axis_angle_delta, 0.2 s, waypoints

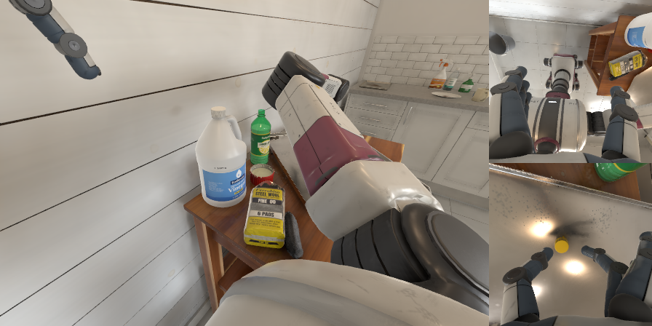R 364 -776 93, 20 2 -98, 88 -43 17, 45, tips 0 -38 145, 23 100 131, 0 25 145, -23 100 131. L 384 -67 444, 0 0 -100, 0 -100 0, 126, tips 0 76 145, 23 -74 147, 0 -74 147, -23 -74 147. Camera 133 -70 465, 52 -66 -54, -79 -61 0

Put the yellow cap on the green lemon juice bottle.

right position: -0.8 -0.3 -0.6; rotation: -0.49 0.70 0.52 13.5; gripper: 5.5; thumb: 0.0 0.0 0.0; index: 0.0 0.2 -0.3; middle: 0.0 1.0 0.2; ring: 0.0 0.2 -0.3
left position: 0.0 0.0 0.0
